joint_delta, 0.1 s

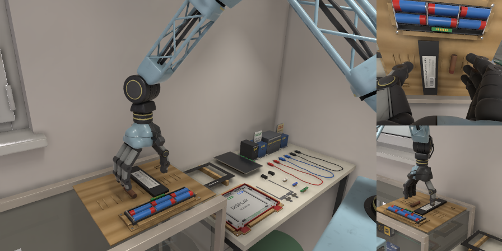R joints 3 36 16 105 -11 41 -64, 703 116 65, -1 3 -100, 13 99 3, 124, tips 0 -76 176, 30 71 178, 0 71 178, -30 71 178. Torso joints 647. Camera 106 544 465, 65 -69 -31, -73 -69 1

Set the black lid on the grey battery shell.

R536532508446504523454484t500507500i500490500m500489500r500490500
